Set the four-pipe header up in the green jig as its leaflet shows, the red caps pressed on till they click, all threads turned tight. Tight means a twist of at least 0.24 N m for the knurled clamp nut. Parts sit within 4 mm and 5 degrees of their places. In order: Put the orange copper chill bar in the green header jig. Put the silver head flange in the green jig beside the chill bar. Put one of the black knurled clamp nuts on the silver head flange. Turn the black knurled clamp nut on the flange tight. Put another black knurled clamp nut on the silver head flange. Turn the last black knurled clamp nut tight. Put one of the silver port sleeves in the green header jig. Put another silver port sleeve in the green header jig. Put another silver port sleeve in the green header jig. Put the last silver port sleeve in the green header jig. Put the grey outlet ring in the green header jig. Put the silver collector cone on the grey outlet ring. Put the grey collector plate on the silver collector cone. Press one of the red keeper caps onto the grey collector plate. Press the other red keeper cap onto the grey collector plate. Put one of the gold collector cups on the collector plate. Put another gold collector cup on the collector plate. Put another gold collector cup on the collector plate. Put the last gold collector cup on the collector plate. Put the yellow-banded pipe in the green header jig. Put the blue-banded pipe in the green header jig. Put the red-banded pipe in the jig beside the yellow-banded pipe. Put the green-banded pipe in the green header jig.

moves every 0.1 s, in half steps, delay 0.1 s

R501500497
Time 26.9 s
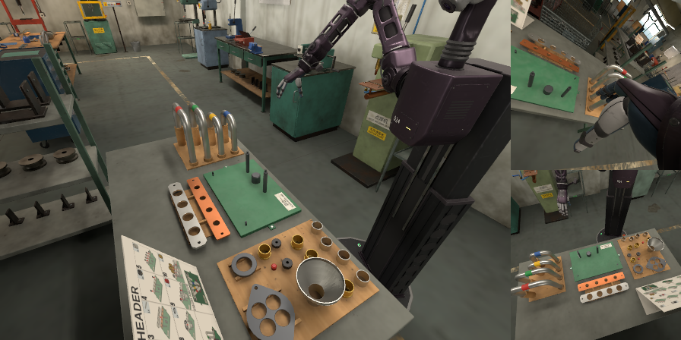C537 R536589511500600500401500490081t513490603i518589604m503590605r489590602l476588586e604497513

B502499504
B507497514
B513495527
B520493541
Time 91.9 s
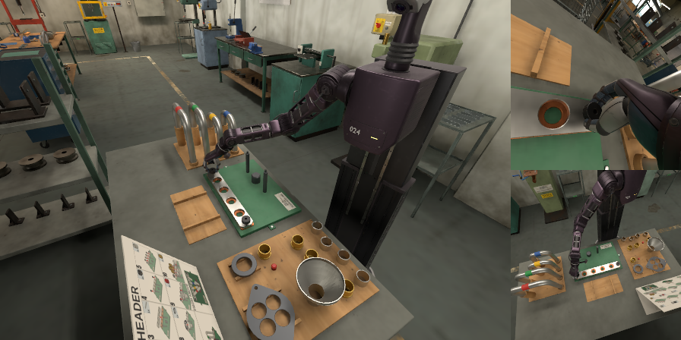C537 R446672484501600500402501518025t511522604i521559605m506560605r492534552l483533547e535617490

R497498499501602502500r500500498l500500498
R498498501503606501500
R499498503502606499500t511528489m499485495r500500498l500501498
R502498503502586499500t514528489i497492498m498484494r500501498
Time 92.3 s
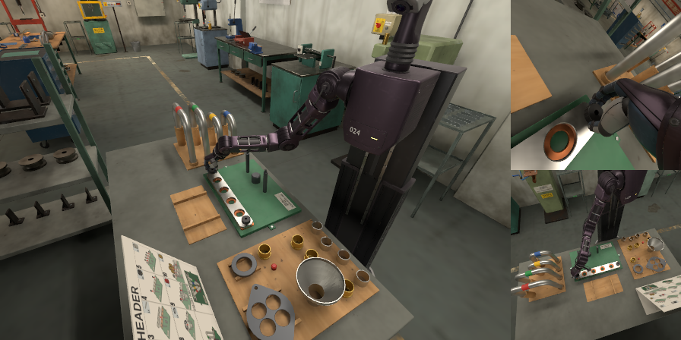C537 R445672483500600499435501576023t503523603i521556604m507561605r492534550l482533545e529624471

R505498504502548499500t518528489
Rt521528489r500501499l500501499
hold
Rt520529488i497490497m499487495r500501499
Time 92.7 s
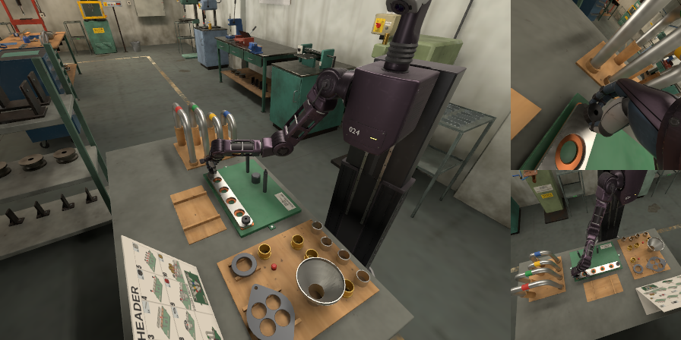C537 R446672484501600500452500588023t507523604i521558605m504557604r492535548l482534543e526624466

R497498499500508500500
R496496500501540502500t516528488i497487496m500490496e467490455
R496496500501570502500e439478411
R495498496500558500500
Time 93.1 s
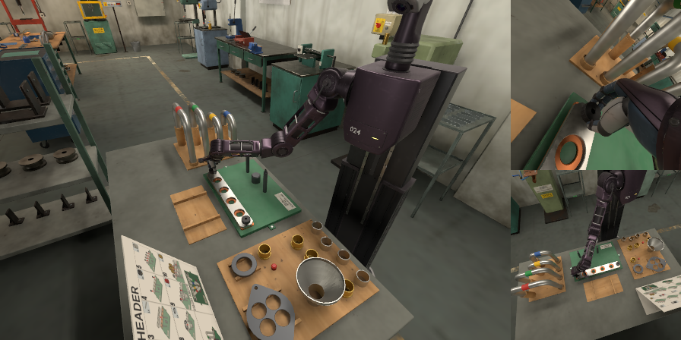C537 R446672485500600500473500596022t506523604i521558605m504556604r492536547l482535543e521622458

R495498496500528500500t520529487m500492497
Re487492487
R492496498
Rt519527488i498486496m500497499
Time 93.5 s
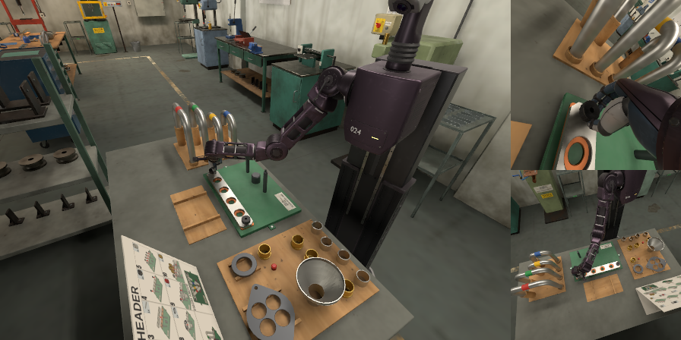C537 R447673484501600499486501599018t507525603i520559605m504553603r492536547l482535543e518621453

hold
Rt511514496i499492498m500498499
Rt500500499i500499500m500499500
Rt500498500i500502500m500502500
Rt501496500i500504500m500504500
Rt505491501i500508500m500508501r500500501l500500501
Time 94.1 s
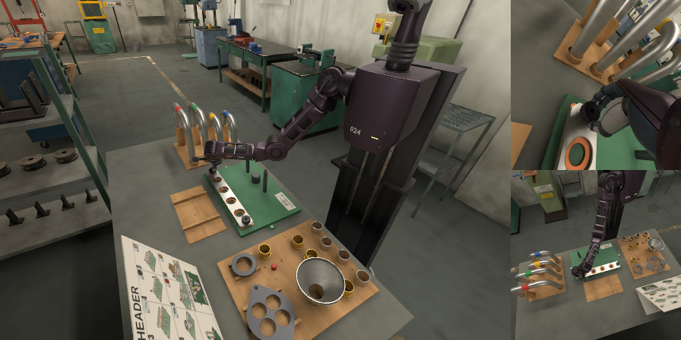C537 R447672484501600500486500599023t504523603i520561605m504554603r492536547l482535543e518621453

Rt508491501m501510501r500499504l501498502
R496498498t509492501i500502500m501510501r500499503l500499504
Rt505497501i500497500m502506501r500499505l500499503
R501498497500478500500t501500500i500497500m501500501r500499504e513510499
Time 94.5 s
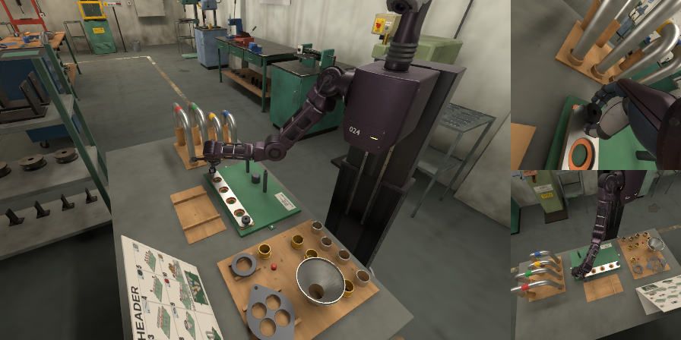C537 R445672484500600500486500599041t513513604i520567605m504566604r492535551l482533546e517620453

R502498499500442500500r500499504l500500501e541528493
R504500500500412500500t499502500r500500502l500500501
R503498501501398502500l500500501
R503498501501396502500r500500501l500500501
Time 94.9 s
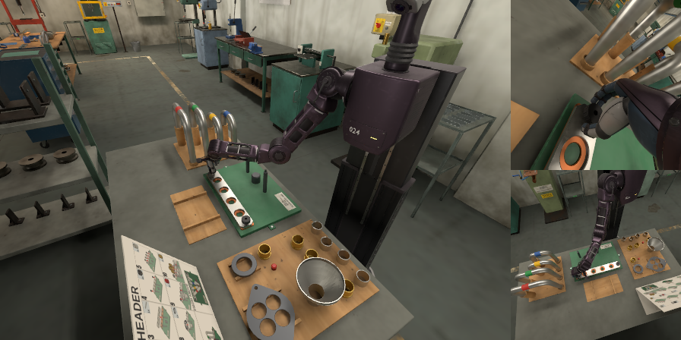C537 R446672484501600500448501585038t513514604i520564605m505565605r492534555l482533547e527626455

R501498502500396500500l500500501e550504598
R502500499500396500500l501500502
R502500499498396501500
R503498498498416501500
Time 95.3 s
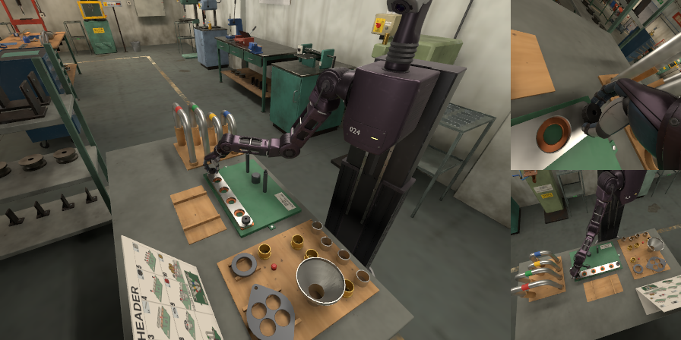C537 R446672484501600501405500532037t512515604i520564605m505565605r492534556l482533549e535625474

R502496499498454501500
hold
R501500497497498499500
Rt500504500i500496500m500495500
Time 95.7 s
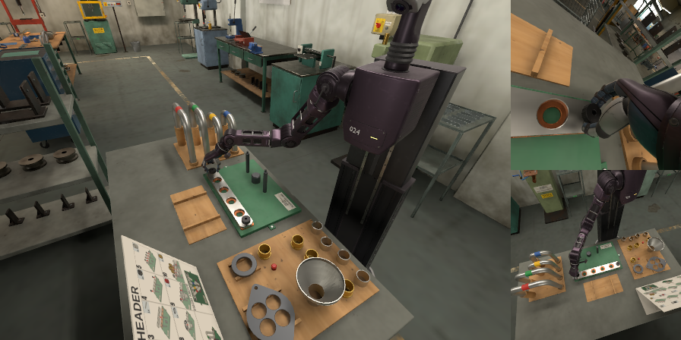C537 R446672484500600501400500503037t512515604i520564605m505565605r492534556l482533550e535623481

hold
Rt500504500i500496500m500495500
Rt500504500i500496500m500495500
Rt500499500i500496500m501500500
